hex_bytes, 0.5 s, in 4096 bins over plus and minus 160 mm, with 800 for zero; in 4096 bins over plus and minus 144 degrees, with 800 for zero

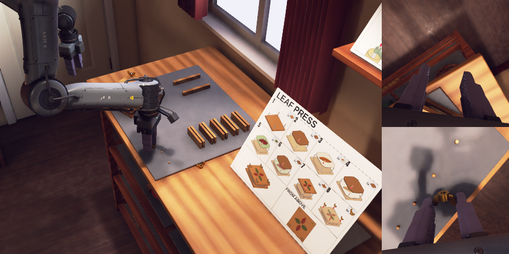R -129 978 1055, -2 99 -10, -26 -10 -96, 33. L -434 915 1409, 0 100 0, 28 0 96, 46. Base. Camera 1024, 0 65 76, 100 -1 0

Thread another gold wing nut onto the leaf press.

64D6225B38A78009A5AE080080080080080080083C800800800
